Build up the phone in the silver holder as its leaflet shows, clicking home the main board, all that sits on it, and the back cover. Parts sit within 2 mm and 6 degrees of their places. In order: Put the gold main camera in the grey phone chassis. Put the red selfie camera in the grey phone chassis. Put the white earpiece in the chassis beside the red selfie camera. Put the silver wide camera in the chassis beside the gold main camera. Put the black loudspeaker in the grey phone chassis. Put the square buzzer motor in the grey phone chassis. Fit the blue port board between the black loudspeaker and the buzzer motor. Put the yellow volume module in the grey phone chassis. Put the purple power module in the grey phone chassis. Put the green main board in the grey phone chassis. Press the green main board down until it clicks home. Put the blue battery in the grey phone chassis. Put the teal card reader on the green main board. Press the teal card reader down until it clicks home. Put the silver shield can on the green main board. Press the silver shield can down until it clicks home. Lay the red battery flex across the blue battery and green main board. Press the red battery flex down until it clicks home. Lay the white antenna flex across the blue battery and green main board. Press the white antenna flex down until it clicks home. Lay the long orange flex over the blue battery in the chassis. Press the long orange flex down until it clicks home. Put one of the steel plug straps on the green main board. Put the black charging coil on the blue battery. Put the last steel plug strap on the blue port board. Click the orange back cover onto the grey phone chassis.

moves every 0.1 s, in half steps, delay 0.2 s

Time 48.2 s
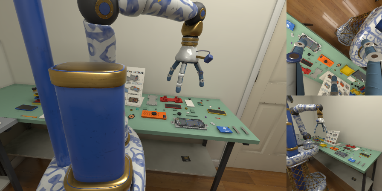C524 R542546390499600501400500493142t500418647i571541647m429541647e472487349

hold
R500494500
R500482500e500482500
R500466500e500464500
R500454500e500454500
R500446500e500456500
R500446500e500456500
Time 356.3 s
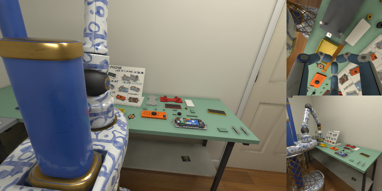C524 R441590452499600500509500600011t500485633i511507632m490507632e457465402

R621498463
R623498463498498496500
R621500463
R621500463
R623502463
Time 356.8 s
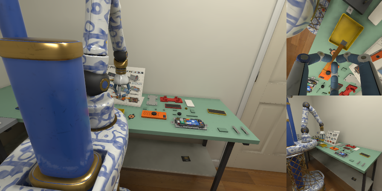C524 R473590442499600500509500600011t500485633i511507632m490507632e462463393

R621508463e551508506
R602530471
R573564480
R541584490
R516584499500498498500
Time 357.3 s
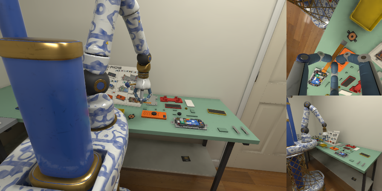C524 R504593433499600500508500600011t500485633i511507632m490507632e474465394

R504558502
R500528502
hold
R498500500
hold
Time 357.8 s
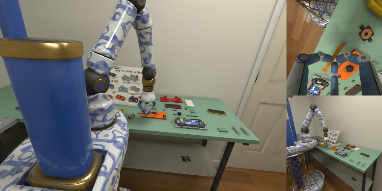C524 R509610432500600500508500600011t500485633i511507632m490507632e488473405

B500498500
B500492500
B500483500
B500474500
B500466500
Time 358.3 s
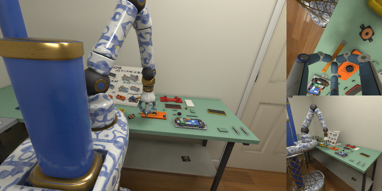C524 R510610432501600500508500600011t500485633i511507632m490507632e489473405

B499459500
B499453500
B500449499
B500447499
B500447500
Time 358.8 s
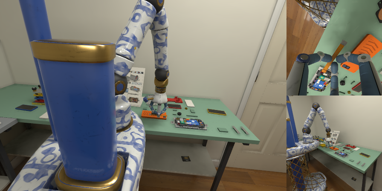C524 R529610430501600500508500600011t500485633i511507632m490507632e508473404

B499449500
Rt500503498i501499501m500497500 B499451500
B500456500
B500462500
B500469499
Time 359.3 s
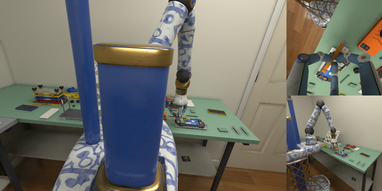C524 R557610427500600500508500600011t500485633i512507632m490507632e535473401

B500477499
B500487500
hold
hold
hold
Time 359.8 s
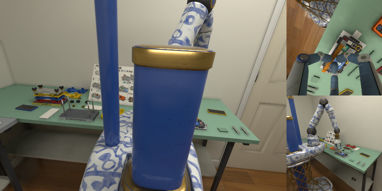C524 R572610426500600500508500600012t500485633i512507633m490507633e550473400

hold
R524506522
R544512544
R553524550i500498499
R544534542
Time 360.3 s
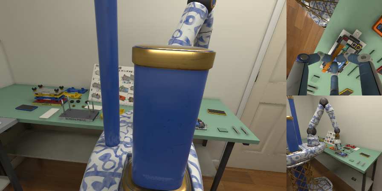C524 R573610427501600500508500600012t500485633i512507633m490507633e551474401

R527540528
R511538511
R504524502502500500500
hold
hold
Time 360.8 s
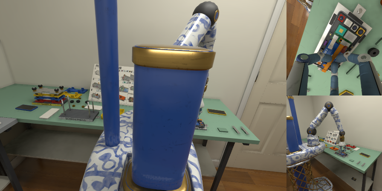C524 R582619437500600499508501600012t500485633i512507632m490507633e560483409

hold
R500506500
R502512500498502500500
R502510500
hold
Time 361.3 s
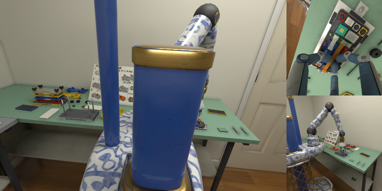C524 R582621437500600500508500600012t500485633i512507632m490507633e561484409

hold
hold
R500500500502500500500
R500502498
R500504498
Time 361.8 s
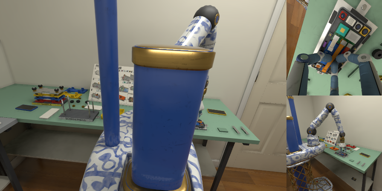C524 R583622437500600499509501600012t500485633i512507632m490507633e561485411

R500504500
hold
hold
hold
Rt500501499i500499499m500499499
Rt500501500i499500500m501500500
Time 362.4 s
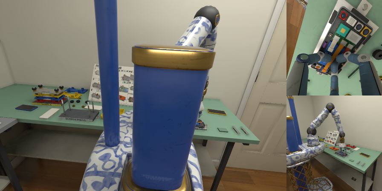C524 R583623436500600500509500600012t500485633i512507632m490507633e562485410

Rt500499500i501501500m499501500
Rt500498500i502501500m498501500
Rt500497500i503501500m496502500
Rt500497500i503502500m495502500
hold
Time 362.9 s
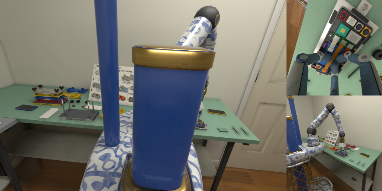C524 R583623436500600500509500600014t500484633i513508632m489508632e562485410

Rm497501500
hold
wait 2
R500496500
R500492498t500503500i498499500m502498500
R499494494t500506500i496498500m504497500
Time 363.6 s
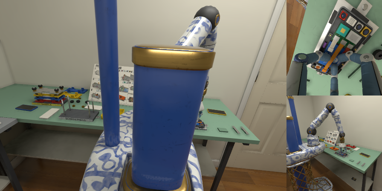C524 R583623436500600500509500600021t500481633i516509632m484510633e562485410

R499498492
Rt500504500i496497500m505498500
R500502498t500504500i496497500m505498500
R500504500t500504500i496497500m504498500
R500506500t500504500i496498500m504497500
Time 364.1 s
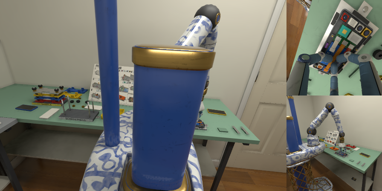C524 R582622435500600500509500600011t500487633i512507632m488507633e562484409

R500508500t500505500i496498500m504497500
R498508500t500505500i496498500m505497500
R498510500t500501499i499500499m501499499
R498512500t500503498i495497497m505497497
R498516500t500506496i492495494m508495494
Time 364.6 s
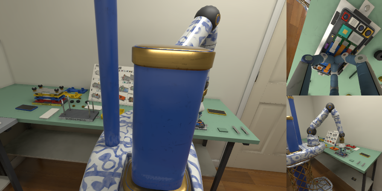C524 R583623435500600500509500600000t500493633i507504633m493504633e562485410

R498516500t500507496i491495494m510494494
R498516500
hold
R498510500
R498506500
R498500500
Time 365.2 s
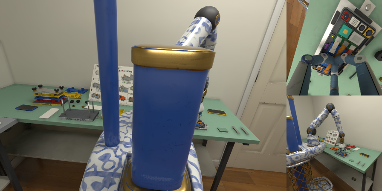C524 R583623435501600500509500600000t500493632i505504631m493505632e562486411

R498496498
R498492498
R498490500
R500488500
R500490500
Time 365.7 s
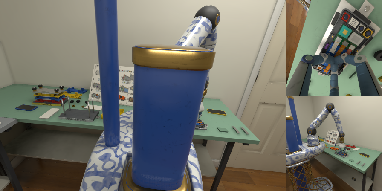C524 R582623435500600500509500600000t500493632i506504632m494503633e562485410

R500494500
hold
Ri493496495m507496494
Rt500502499i498498499m503498498
R502492500t500500499i499500499m502499498
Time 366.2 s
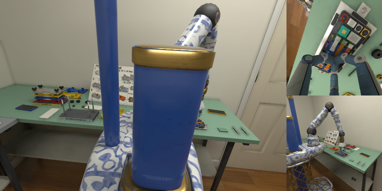C524 R582621435500600500509500600000t500494632i506504632m494504633e561484409

R506472499500498500500t500494500i504503500m497502499
R522460496500496500500t500487500i511507500m490506499
R553464489500492500500t500485502i513508501m487508500
R585476486500486500500t500490500
R605488483498482500500i505503500
R613496480498478500500i502500500m498501500
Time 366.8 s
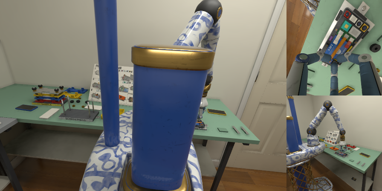C524 R588614434500600500506500600020t500481633i515509632m486509632e561480403

R615502480500476500500
R615502480500476500500
R615502480500476498500
R613500482500474498500
R615500482500474498500
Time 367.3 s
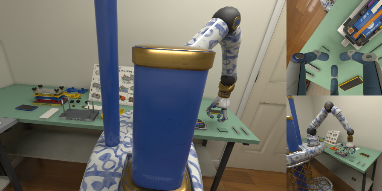C524 R617612429499600500486500599030t500477632i520511633m480512632e575489395

R613502482500476498500
R607504482500480498500
R595510484500484498500
R575522487500488496500
R553534491500492496500
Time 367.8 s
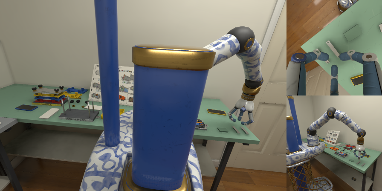C524 R647613424498600500464500593030t500477632i520511633m480512632e589505390

R528542498500494498500
R510536501
R502520502
hold
hold
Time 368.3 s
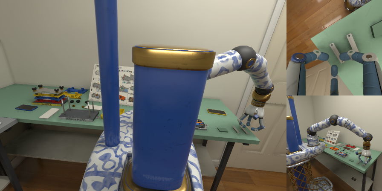C524 R659621422499600499457500590030t500477632i520511633m480512632e595519390

hold
R498500502
R496504502502500498500
R494508503
R492510503
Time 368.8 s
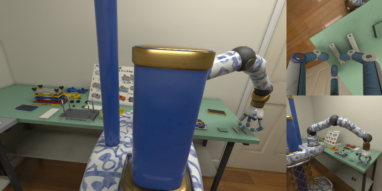C524 R659622422500600499457500590030t500477632i520511633m480512632e595520390

R492510503
R496510502
R498510500
R500512500
R500512500
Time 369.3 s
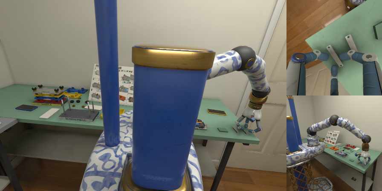C524 R658624423500600500457500590030t500477632i520511633m480512632e595519391

R500510500
R500510500
R500510500
R500512500
R500498500
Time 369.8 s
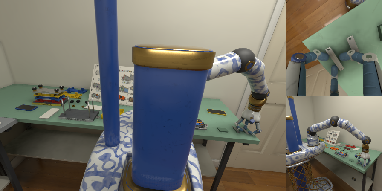C524 R658627423500600500457500590030t500477632i520511633m480512632e596521391

R498496500i501501501
hold
hold
Ri501501500
hold
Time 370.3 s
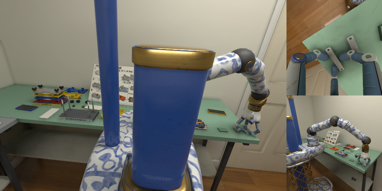C524 R658627423500600500457500590030t500477632i519511632m480512632e596521391

hold
Ri501501501
hold
R500496500
R500492500t500501500
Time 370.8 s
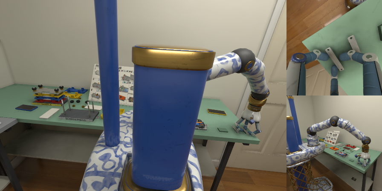C524 R658627423500600500457500590030t500477632i520512633m480512632e596521391

R500492500t500506500i494497499m505497500
Rt500511500i490494499m509494500
Rt500501499i497498498m502498499
Rt500499500i499499500m501499500
Rt500503500m504498500
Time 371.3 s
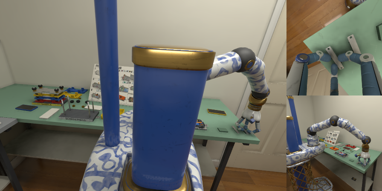C524 R658626423500600500457500590017t500484633i514509633m486508633e596521391

Rt500503501i501500501m504498501
Rt500504500
Rt500500499i498499499m501500499
Rt500501498i495498497m502499497
hold
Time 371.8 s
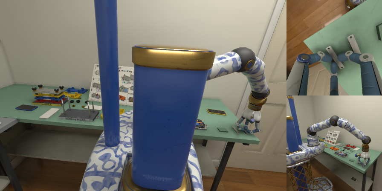C524 R658626423500600500457500590015t500486633i516509633m488506633e596521391

Ri496498499m503499499
Rt500501500m502500500
hold
hold
R500498500i496498498m502500499
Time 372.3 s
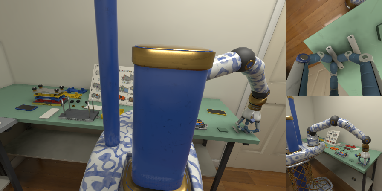C524 R658626423500600500457500590013t500486632i514508633m489505632e596521391

R500482500m503500499
R496462500m502500499
R480444504
R458436506
R427452513
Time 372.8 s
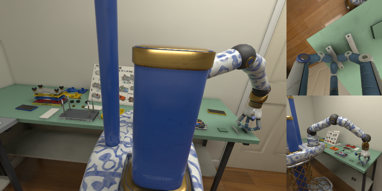C524 R657621423501600500457500590013t500486632i514508633m489505632e595518390

R399476517
R383492520500502502500t500502499
R379496521i496497497m503499498
R381498519500500502500
R381500519
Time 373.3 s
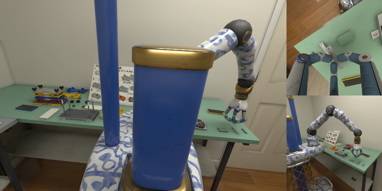C524 R634613427501600500458500591013t500486632i514508633m489505632e584498391

R381500519
R381500521
R381500521
R381500521
R387500518500500502500
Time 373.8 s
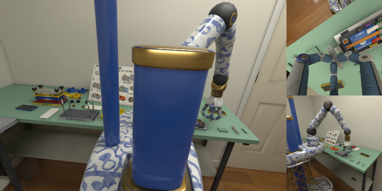C524 R602613432501600500458500591012t500486632i514508633m489505631e570484396

R395502517
R411512514
R429524512t500501500i496498498m501501500
R459534508
R482536504
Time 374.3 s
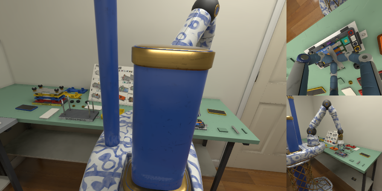C524 R575614436501600500458500591012t500486632i514508633m489505631e557478404

R496522500
R500508500502500502500
R500500500
hold
R500500500
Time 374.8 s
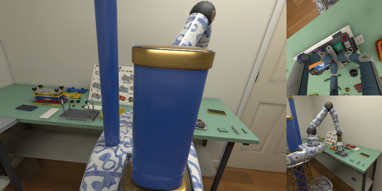C524 R572620437500600501458500591012t500487632i514508633m489505631e557482410

R500504498
R502506496498500500500
R502504496
hold
R500500500
hold
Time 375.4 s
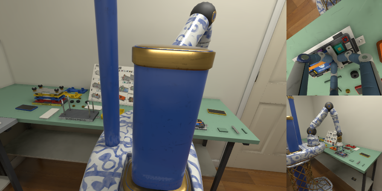C524 R572621436500600500458500591012t500487632i514508633m489505631e558482410

hold
R500502500
R500504500500498498500
R500504502
R500502502
R502502500
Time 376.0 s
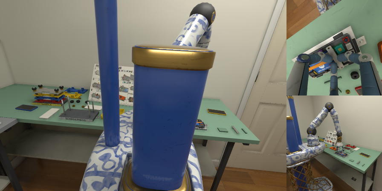C524 R572622436501600500457501590012t500487632i514508633m489505631e558483411

hold
R500500500
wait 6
Rt500499500i497498498
Rt500497500i499500498m498502500
Rt500495501i502501499m495504501
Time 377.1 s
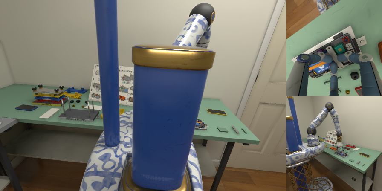C524 R572622436501600500457501590012t500487632i514508633m489505632e557483412

Rt500495501i503502500m494504501
Rm495503501
hold
Rt500499500m499501500
hold
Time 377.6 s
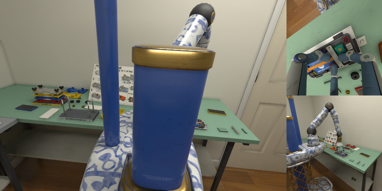C524 R572622436501600500457501590023t500481633i517510633m483510633e557483412

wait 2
R498478500t500495500i505503500m495503500
R490456501500496500500t500489500i510505500m491505500
R462450505500490500500t500489500i510505500m491506500
R431460512500486502500
R405476516500480502500i503502500m497502500
R391490518500476502500
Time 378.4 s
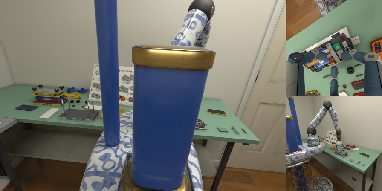C524 R568615437501600500454500589042t500471633i525514633m476514632e553478407

R385498520500472500500
R385500520500470500500
R383500520500470502500
R385500518500470502500
R387500518500468502500
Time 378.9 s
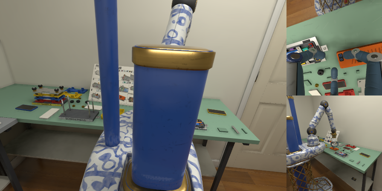C524 R540612442501600501435501576048t500468633i528516633m473516633e536473411

R385500520500468502500
R387500520500470502500
R387500520500472502500
R393502520500474502500
R401508519500478502500
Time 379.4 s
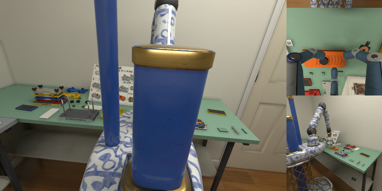C524 R509612447501600501417500555048t500468633i528516633m473516633e520474417

R423526513500482502500
R445540509500488502500
R470544507500492502500
R490540503
R500524500
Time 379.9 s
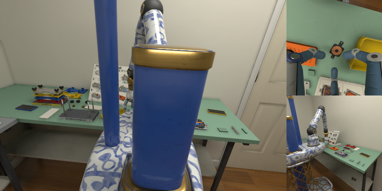C524 R486617451500600500408500539048t500468633i528516633m473516633e506480424

hold
hold
hold
hold
R502504500
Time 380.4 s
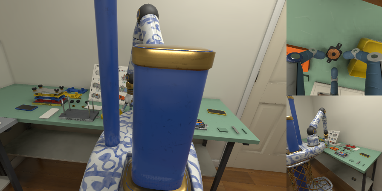C524 R485622451500600500407500537048t500468633i528516633m473516633e503484427

R502510498
R502512498
R502510498500498500500
R500510498
R500510500
R500510500
